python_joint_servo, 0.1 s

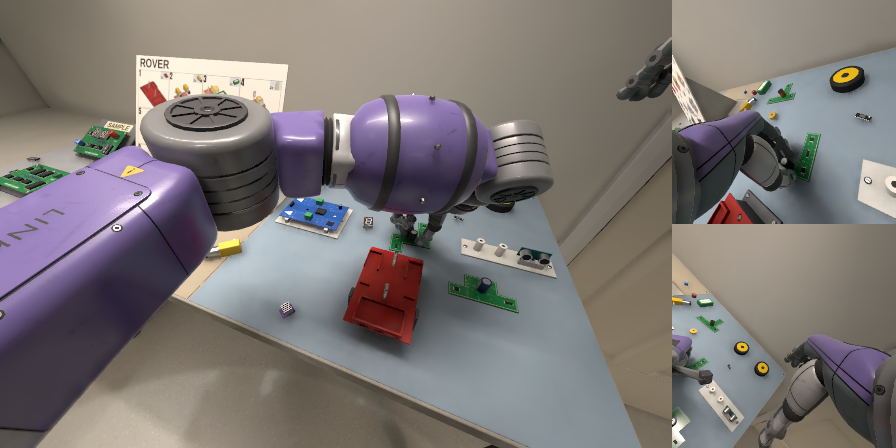R joints 150 67 -74 98 -94 96 -149, 518 -331 268, 0 0 -100, 100 0 0, 96, tips 15 -12 123, 21 106 124, 4 106 125, -13 107 122. L joints 130 -7 -96 76 63 -101 114, 557 -109 21, 0 0 -100, -84 -55 0, 19, tips 15 -30 125, 24 -64 126, 6 -63 125, -10 -40 66. Torso joints 298. Head 5 41. Camera 204 8 338, 76 7 -65, 9 -100 0
right.servo_j([2.611, 1.162, -1.290, 1.715, -1.642, 1.668, -2.603])
right.gripper.move(0.096)
right.move_thumb(0.015, -0.012, 0.123)
right.move_index(0.021, 0.106, 0.124)
right.move_middle(0.004, 0.106, 0.125)
right.move_ring(-0.013, 0.107, 0.122)
left.servo_j([2.265, -0.120, -1.676, 1.324, 1.099, -1.760, 1.987])
left.gripper.move(0.019)
left.move_thumb(0.015, -0.030, 0.125)
left.move_index(0.024, -0.064, 0.126)
left.move_middle(0.006, -0.063, 0.125)
left.move_ring(-0.010, -0.040, 0.066)
torso.move(0.298)
head.move(0.092, 0.708)

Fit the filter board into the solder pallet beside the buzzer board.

right.servo_j([2.610, 1.162, -1.290, 1.715, -1.642, 1.668, -2.603])
left.gripper.move(0.011)
left.move_thumb(0.015, -0.034, 0.125)
left.move_index(0.024, -0.058, 0.126)
left.move_middle(0.006, -0.058, 0.125)
